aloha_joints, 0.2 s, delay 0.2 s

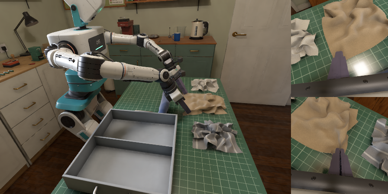R joints 94 37 -113 81 -102 40 33, 669 -191 18, 53 19 -83, 34 -94 0, 2. L joints 83 15 -95 71 62 -55 -133, 664 13 18, 52 -19 -83, -34 -94 0, 0. Torso joints 295. Base. Camera 589 -904 508, -17 85 -50, 98 17 -5
[1.449, 0.257, -1.665, 1.247, 1.075, -0.967, -2.330, 0.00, 1.642, 0.648, -1.970, 1.407, -1.781, 0.698, 0.577, 0.01, 0.295, 0.000, 0.000, 0.000]

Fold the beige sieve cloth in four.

[1.467, 0.227, -1.648, 1.193, 1.137, -1.009, -2.379, 0.03, 1.639, 0.645, -1.970, 1.402, -1.778, 0.699, 0.572, 0.02, 0.295, 0.000, 0.000, 0.000]
